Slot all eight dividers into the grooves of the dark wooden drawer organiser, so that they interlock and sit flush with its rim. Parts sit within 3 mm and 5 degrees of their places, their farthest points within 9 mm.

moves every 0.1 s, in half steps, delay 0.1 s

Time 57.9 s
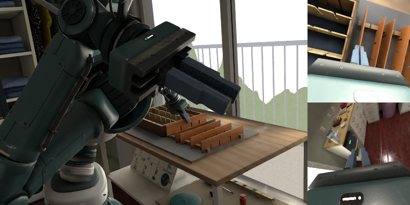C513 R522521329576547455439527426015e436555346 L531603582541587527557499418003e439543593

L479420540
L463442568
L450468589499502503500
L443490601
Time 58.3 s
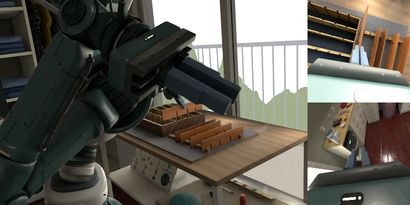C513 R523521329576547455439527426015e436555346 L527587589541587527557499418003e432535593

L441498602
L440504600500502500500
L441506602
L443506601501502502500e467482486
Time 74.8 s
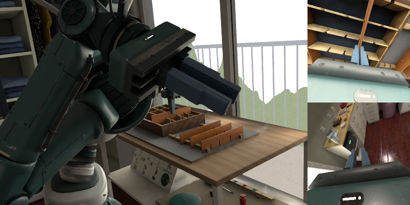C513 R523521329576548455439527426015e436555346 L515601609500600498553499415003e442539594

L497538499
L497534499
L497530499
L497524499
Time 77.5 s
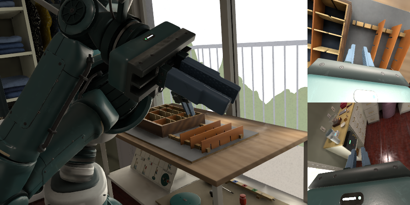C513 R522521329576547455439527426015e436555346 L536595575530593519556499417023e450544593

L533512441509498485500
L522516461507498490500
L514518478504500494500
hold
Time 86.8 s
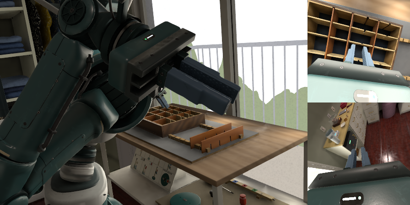C513 R522521329576547455439527426015e436555346 L509594620542587525553499416023e416525589

L562500399499498498500
L562504399
L562506399
L562506399500498500500
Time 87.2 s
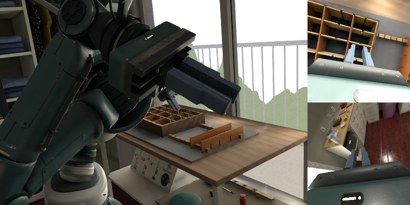C513 R522521329576547455439527426015e436555346 L522593600541587526555499416023e426531592

L562504399e587544507
L562504399502498499500
L562504399
L560506400499498498500
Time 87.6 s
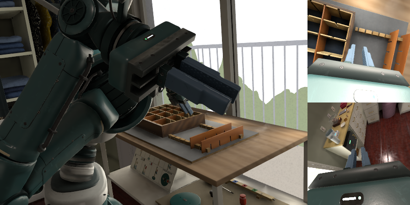C513 R522521329576547455439527426015e436555346 L535594579541587527556499417023e444541594

L558506405499498498500
L554510412e598534469
L546512422e584526468
L539512436e567520469
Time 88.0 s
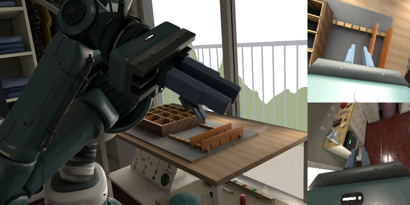C513 R522521329576547455439527426015e436555346 L547596559541587527557499418023e464550589

L526514455
L515516475500498500500
L506512489
hold
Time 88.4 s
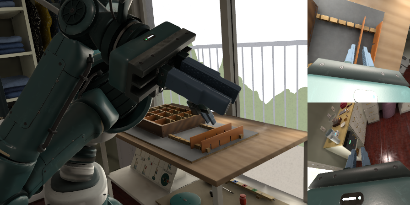C513 R523521329576548455439527426015e436555346 L553599549541587528557499418023e475553584

hold
hold
hold
L500514500
L500530500500502500500
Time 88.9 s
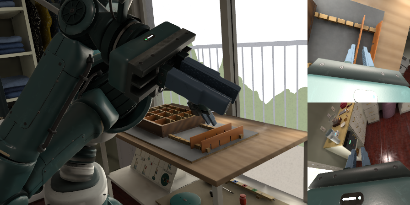C513 R522521329576547455439527426015e436555346 L553599549541587528557499418023e475554584

L499538498
L499536498
L500532500
L500526500
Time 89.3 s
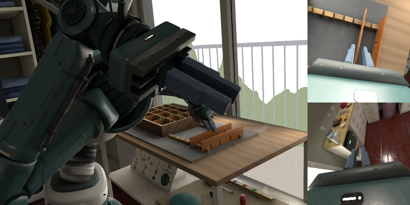C513 R522521329576547455439527426015e436555346 L553607548541587527557499418023e475557583

L500514500
hold
hold
L500500500500500500478
hold
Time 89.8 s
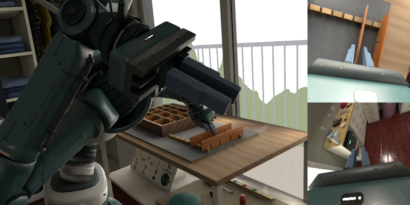C513 R522521329576547455439527426015e436555346 L553609548541587527557499418023e474558583

hold
hold
hold
hold
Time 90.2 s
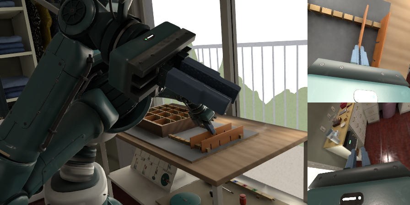C513 R522521329576547455439527426015e436555346 L553609548541587527557499418003e474558583

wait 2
L500482500
L500464500
L501442502
L500430504
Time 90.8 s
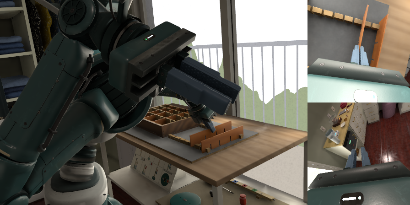C513 R523521329576547455439527426015e436555346 L553606548541587527557499418003e475557583

L490418518
L479418536
L461440564
L449466587
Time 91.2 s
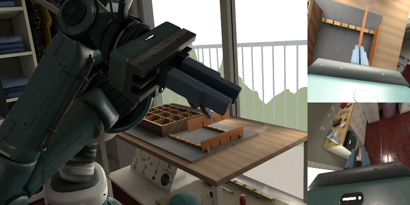C513 R523521329576547455439527426015e436555346 L551590552541587527557499418003e472550586

L444488598498502501500
L441498597
L441502597501502502500
L439502598501502502500
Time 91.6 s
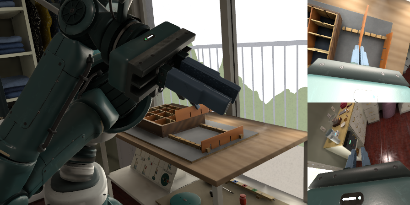C513 R522521329576547455439527426015e436555346 L540586571541587526556498417003e452543593

L441502597
L439504598498502501500
L440506600
L441506597
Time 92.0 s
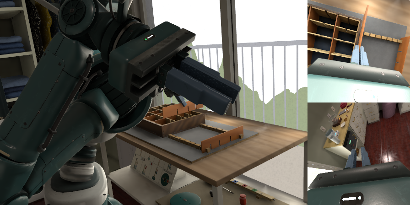C513 R522521329576547455439527426015e436555346 L527586591541588525554499416003e432534593

L444508594501502502500
L446510588e455480488
L453514574
L463516559
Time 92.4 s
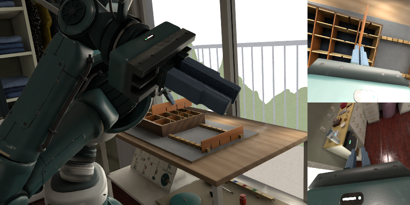C513 R522521329576547455439527426015e436555346 L515588610541588525553499415003e419527590

L475520538499500503500
L488520521
L497514508
hold
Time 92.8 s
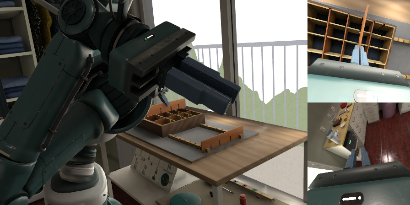C513 R522521329576547455439527426015e436555345 L510591619541588524553499415003e417526589

L499500498
hold
hold
L499504498
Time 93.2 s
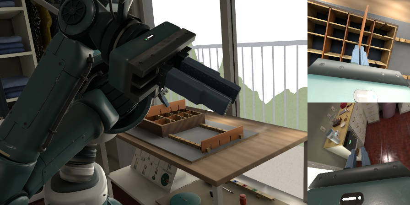C513 R523521329576547455439527426015e436555346 L510592620541588524553499415003e417526589

L499508498500502500500
L499510498
L500510500
L500510500
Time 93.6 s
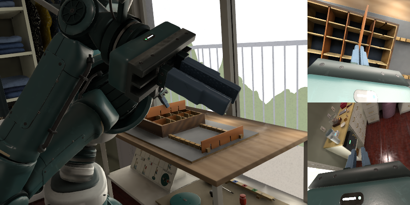C513 R522521329576547455439527426015e436555346 L509593619541588524553499415003e417526589

L500508500
L503508501
L504506500500500500500
L503508501
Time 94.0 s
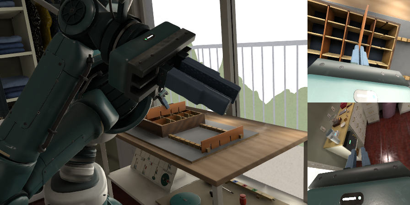C513 R522521329576547455439527426015e436555346 L510595620541588524553499415003e417526589

L500508500
L499512498
L497512497500500500500
L497510497
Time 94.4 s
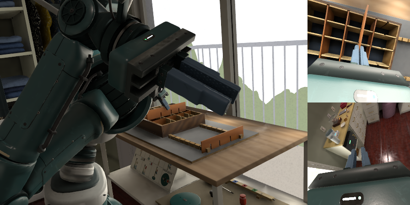C513 R522521329576547455439527426015e436555346 L510596620541588525553499415003e417526590

hold
L499504498
hold
hold
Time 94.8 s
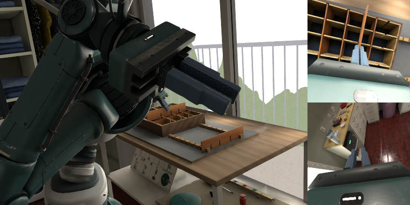C513 R522521329576547455439527426015e436555346 L509597620542587525553499415003e417526589

L499506498
L500512500
L500520500
L499526498
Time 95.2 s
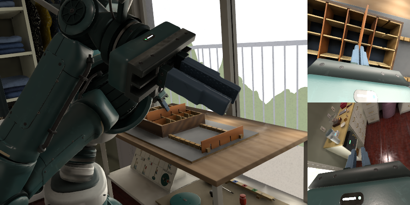C513 R522521329576547455439527426015e436555346 L509598619541587525553499415003e418526590

L499532498
L499536498
L499536498
L499534498
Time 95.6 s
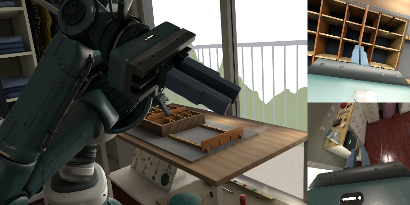C513 R522521329576547455439527426015e436555346 L509604620541587525553499415003e419528590

L499530498
L499524498
L499522498
hold
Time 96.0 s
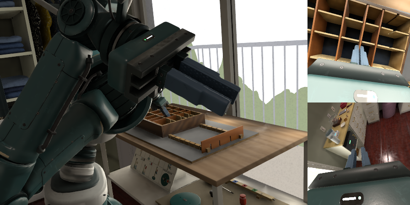C513 R522521328576548455439528426015e436555346 L510607620543587526553499415003e420528591

hold
L499516498
L499508498496502502514
hold
L499506498
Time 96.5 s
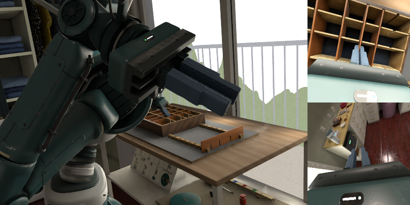C513 R522521329576547455439527426015e436556346 L509608619543587525553498415008e420528590

hold
L500494500501500502506
L501480502
L502462499
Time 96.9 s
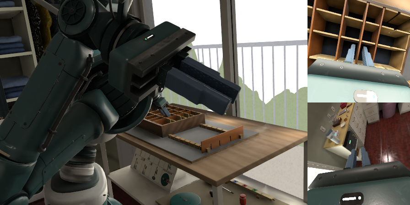C513 R522521329576547455439527426015e436555345 L509607619542587525553499415023e420528590

L507444490498510501500
L515438475499522503500
L527452457498540505500
L534470440498556510500
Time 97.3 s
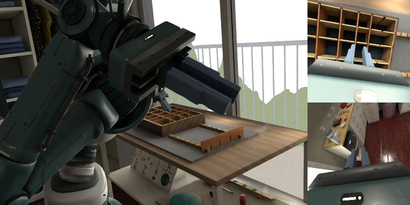C513 R522521329576547455439527426015e436555345 L511596616543588520543499410023e418526590

L538486434497564512500
L538494430497566512500
L536498431499564512500
L535498433501564511500
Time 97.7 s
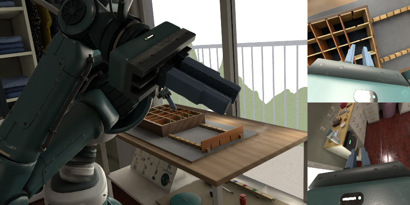C513 R522521329576547455439527426015e436555346 L519593602540592499499499400023e423530591

L535500433502564510500
L535504433504566509500
L534504436504566509500e564524506
L534504436506566508500
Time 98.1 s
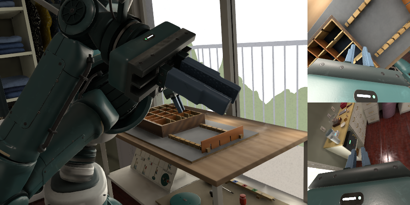C513 R522521329576547455439527426015e436555346 L526593588529594484454500411023e434536594

L534502436506564508500
L533504437508564507500
L534502439510564507500
L534502439509564505500
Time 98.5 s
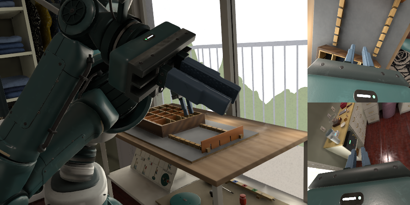C513 R523521329576547455439527426015e436555346 L533594575515597479419500442023e449541593

L535502438509566505500
L536504440511566504500
L536502440512566501500
L534502440511564499500e568502476
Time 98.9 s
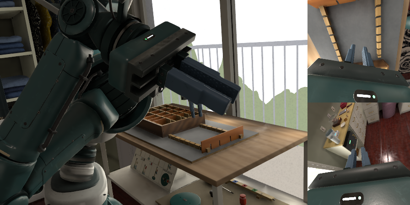C513 R522521329576547455439527426015e436555346 L541594562502598482401500486023e465545590

L535502442510564498500e569496473
L538504443510564498500e565498470
L539504441510566498500e563506465
L537504441509564496500e557502465
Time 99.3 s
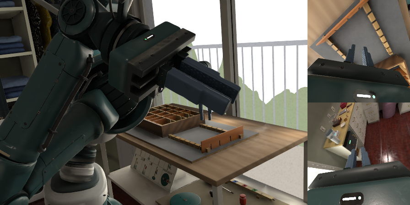C513 R522521329576547455439527426015e436555345 L548595550497599490405500532023e479545585

L537506441508562494500e554498464
L535506447508558494500e548500465
L531508453506552495500
L526510462504542494500
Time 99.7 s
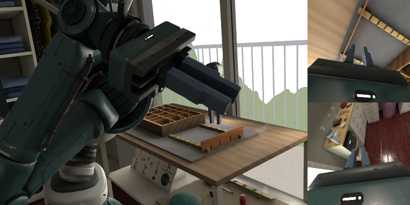C513 R523521329576548455439527426015e436555346 L556596538498600497428500569023e491545577

L519512474502530495500
L512512483501518497500
L506510493500508500500
L501504497
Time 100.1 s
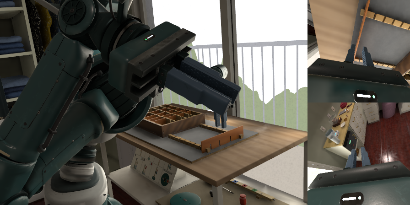C513 R522521329576547455439527426015e436555346 L560599533500600499443501582023e495546573

hold
hold
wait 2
L503514501
L505530502
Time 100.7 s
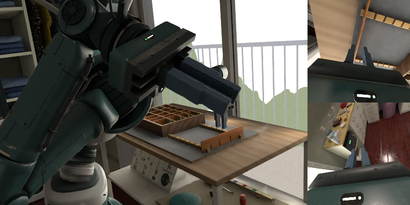C513 R522521329576547455439527426015e436555346 L560599533500600499443501582023e495546573

L505540502500502500500
L505538502
L502532499
L500524500
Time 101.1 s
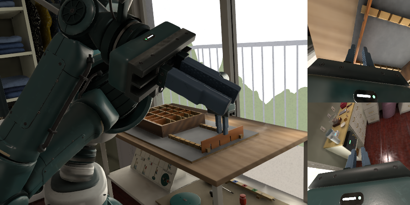C513 R522521329576547455439527426015e436555346 L561607534500600499444501583023e496549572

L500512500
hold
hold
L500500500500500500478
hold
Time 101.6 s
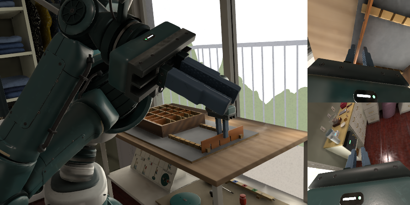C513 R522521329576547455439527426015e436555346 L561609534500600499443501582023e496550571

hold
hold
hold
hold
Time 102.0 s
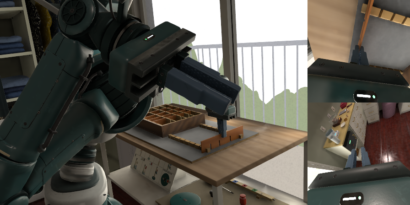C513 R522521329576547455439527426015e436555346 L561609534500600499443501582003e496550571

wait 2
L500484500
L500464500
L500442500
L499430503500496500500
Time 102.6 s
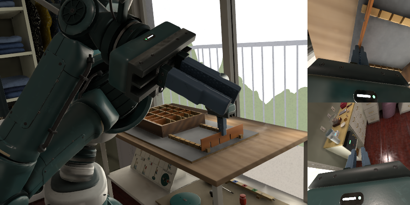C513 R523521329576547455439527426015e436555346 L561606534500600499444501583003e496549572

L494422511500484500500
L487424524500468500500
L479444536500452500500
L474466545502442499500
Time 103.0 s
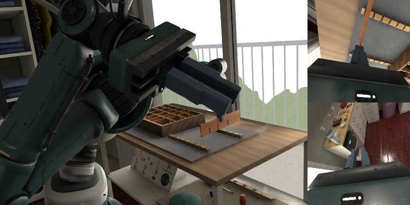C513 R523521329576547455439527426015e436555346 L559591536500600499435501576003e495542574

L471484548503438501500
L471490548500436500500
L471496548500434500500
L470498549500434500500
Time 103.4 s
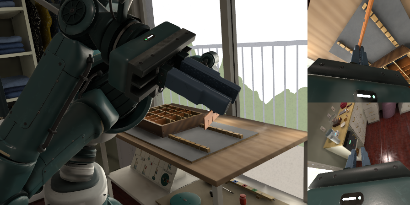C513 R523521329576547455439527426015e436555346 L554585545501600500409501541003e488541580

L471500548502436499500
L471500548502436499500
L471502548501436502500
L470502549501436502500
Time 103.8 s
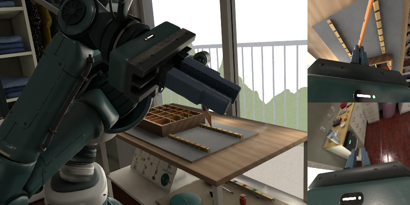C513 R522521329576547455439527426015e436555346 L547585556501600501400501495003e479541585

L470502549500436500500
L471502548502436499500
L471502548500436500500
L471502548501436502500
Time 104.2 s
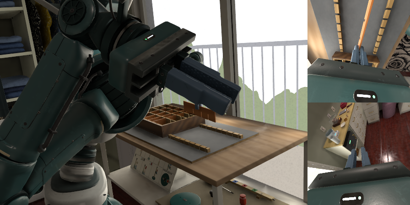C513 R522521329576547455439527426015e436555346 L541586566500600501413500451003e471541589

L470500549500434500500
L471500548502436499500
L471502546500436500500
L471504546501436502500
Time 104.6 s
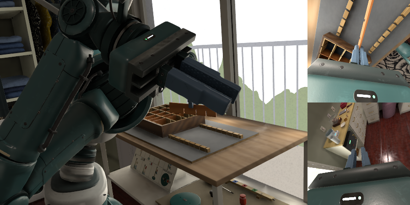C513 R522521329576547455439527426015e436555346 L535586576499600500444500417003e463540591

L470502549501436502500
L471502548500436500500
L471504548500436500500
L471506546500436500500
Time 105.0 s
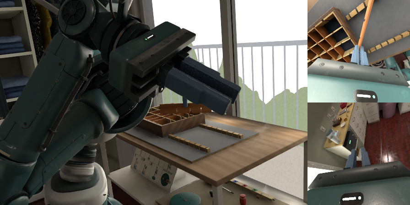C513 R523521329576547455439527426015e436555346 L529586586498600499488499401003e456539593

L471508546500438500500
L473508543500442500500
L477510537500450500500
L483512530500460500500
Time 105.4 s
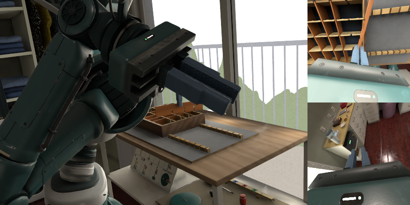C513 R522521329576547455439527426015e436555346 L523588595498600498532498405003e449539594

L487516519500474500500
L492518512500484500500
L496514506
L499504503500498500500
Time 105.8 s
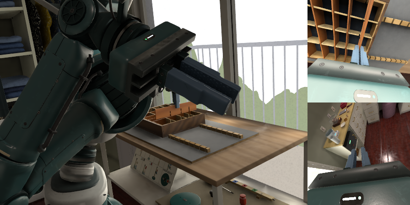C513 R522521329576547455439527426015e436555346 L520591600499600497552498415003e446539594

L500500500
hold
L501500497
L501504497
L498510496502500499500
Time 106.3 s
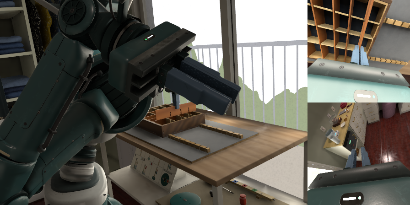C513 R523521329576547455439527426015e436555346 L520592600499600497553498415003e446539594

L499512498
L499510498
L500508500
L500510500
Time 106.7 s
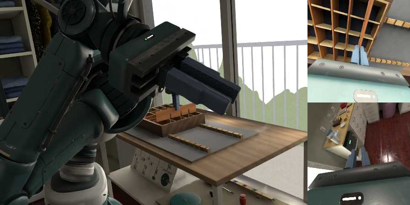C513 R522521329576547455439527426015e436555346 L520594599499600498553499415003e446539594

L503508501
L505506502
L503506503
L500508500
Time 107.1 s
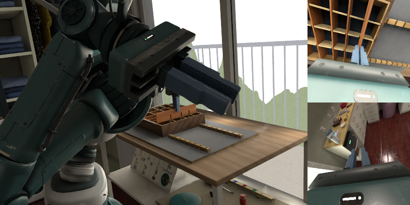C513 R522521329576547455439527426015e436555346 L520595600499600498553499415003e446540594

L497510497
L497512497500500500500
hold
L498506496
